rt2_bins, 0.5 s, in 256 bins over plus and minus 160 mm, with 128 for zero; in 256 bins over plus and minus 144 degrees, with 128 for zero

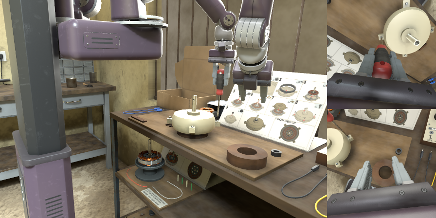R 388 -293 221, 58 28 -76, 45 -89 2, 46. L 490 -77 231, -1 1 -100, -44 90 1, 32. Base. Camera -242 -705 352, 57 78 -24, 81 -59 1

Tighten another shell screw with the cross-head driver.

0 128 128 128 128 128 128 130 130 128 128 128 128 184 194 128 128 128
